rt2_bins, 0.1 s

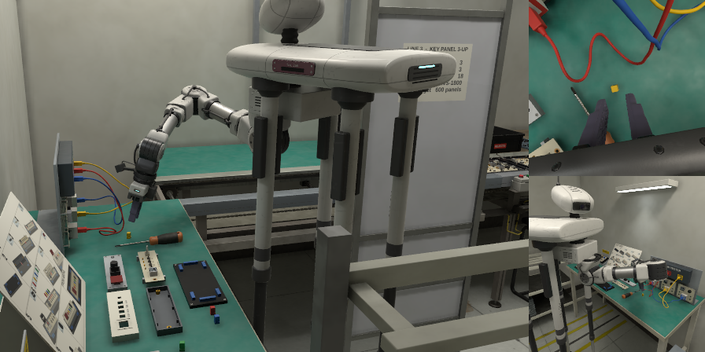R 484 347 74, 22 18 -96, 62 -79 0, 25. Base. Camera -837 1259 677, 63 -72 -28, -75 -66 3

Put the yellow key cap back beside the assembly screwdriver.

0 123 121 141 128 128 128 197 128 128 128
